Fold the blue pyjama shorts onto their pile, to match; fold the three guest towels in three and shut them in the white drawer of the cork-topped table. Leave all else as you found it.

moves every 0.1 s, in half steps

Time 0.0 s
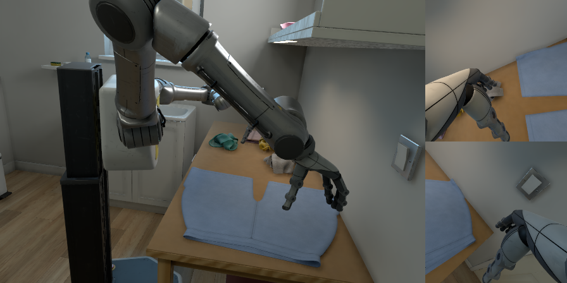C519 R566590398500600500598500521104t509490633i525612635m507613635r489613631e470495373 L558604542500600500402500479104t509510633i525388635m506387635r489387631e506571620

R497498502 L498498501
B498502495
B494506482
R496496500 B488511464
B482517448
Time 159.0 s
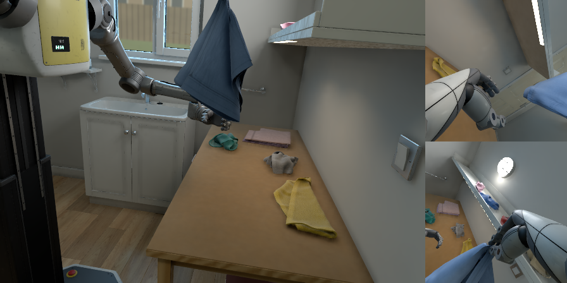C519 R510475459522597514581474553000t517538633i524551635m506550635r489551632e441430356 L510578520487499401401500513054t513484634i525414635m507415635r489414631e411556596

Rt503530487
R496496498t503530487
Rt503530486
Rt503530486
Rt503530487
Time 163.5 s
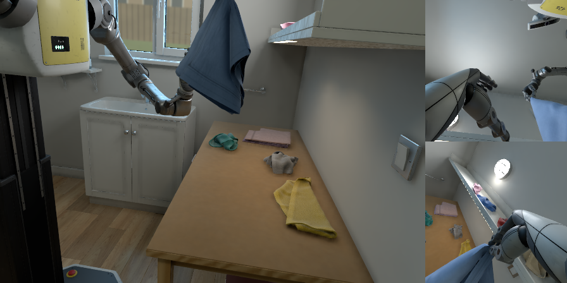C519 R510468458522596514582474551000t517538633i524551635m506550635r489551632e439427357 L491526517553452430529588462103t509509633i525391636m507389636r489388631e412550601

R496478498t503530487 L491528478494500494500i500495499
R496476498t503530487 L490528476494500494500
R496476498t503530486 L490526476494502494500
R496478498t503530486 L490526476494502494500
R496480498t503530487 L491522475494500494500
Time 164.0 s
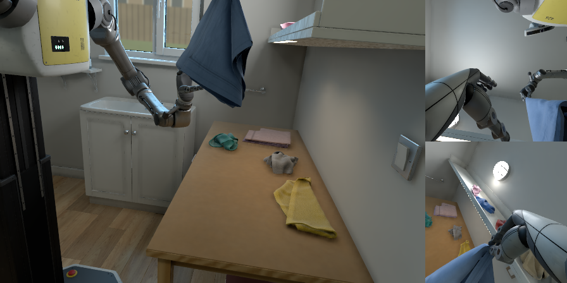C519 R510463458522596514582474551000t517538633i524551635m506550635r489551632e438425357 L489533511550446433533584457104t509510633i525389635m507388635r489387631e414558593

R496480498t503530487 L493522474491500494500
R496478498t503530487 L493520474491500494500
R496478498t503530486e495488508 L492518472494500494500e518522468
R494478499t503530486 L492518472494500494500
R496480500t503530487 L491516470494500494500
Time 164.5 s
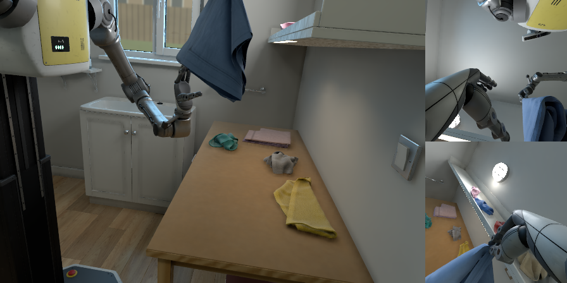C519 R510459458522596514582474551000t517538633i524551635m506550635r489551632e436422358 L487538505547438437537579451104t509510633i525389635m507388635r489387631e417565584

R496482500t503530487 L491516468492500495500
R496482498t503530487 L492514465492500495500
R496480498t503530486 L492514465494502494500
R496480498t503530486 L492512465493502493500
R496480500t503530487 L492512465493500493500
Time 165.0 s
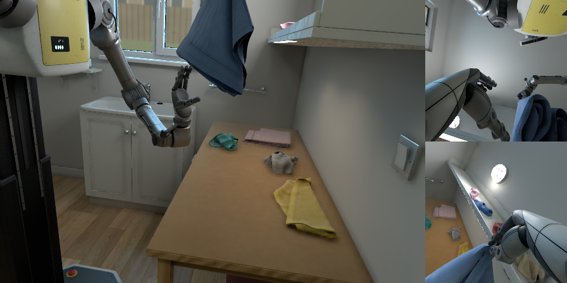C519 R510455458522596514582474551000t517538633i524551635m506550635r489551632e435421359 L486542496544432441541573446104t509510633i525389635m507388635r489387631e419571573

R496484500t503530487 L493510467494500494500
R497488499t503530487 L495506473495500496500
R496492498t503530486 L495502484
Rt503530486 L496500493
R496496500t503530487
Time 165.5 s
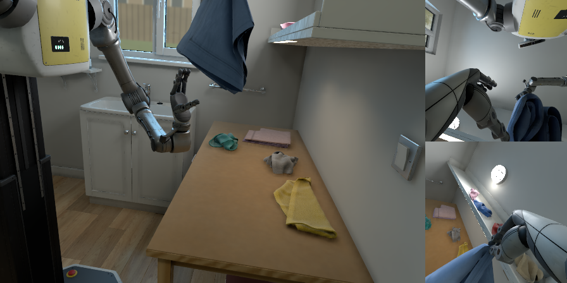C519 R510453458522596514582474551000t517538633i524551635m506550635r489551632e435421359 L485543492542429443543571444104t509510633i525389635m507388635r489387631e421574567

Rt503530487
Rt503530487
Rt503530486
Rt503530486
Rt503530487 L498498501
Rt503530487
Rt503530487
Rt503530486
Rt503530486
Rt503530487
Rt503530487
Rt503530487
Rt503530486 L498498497498502501500t501495501i500502500m500503500r500503500
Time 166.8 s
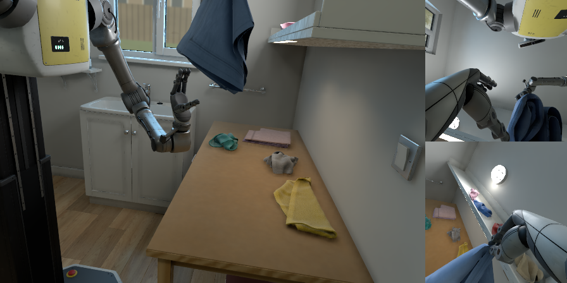C519 R510453458522596514582474551000t517538633i524551635m506550635r489551632e435421360 L485543492542429443543571444104t509510633i525389635m507388635r489387631e421574567

Rt503530486 L497496492498504501500t501492501i500505500m500506500r500507500
Rt503530487 L499494487496508500500t502490501i500507500m500509500r500509500
Rt503530487 L502490480494512501500t502490500i500505499m500510500r500510500
R497498499t503530487 L503490475492514503500t502490500m500510500r500510500
Rt503530486 L502490473490516504500t500498500i500505499m500505500r500505500e526502474
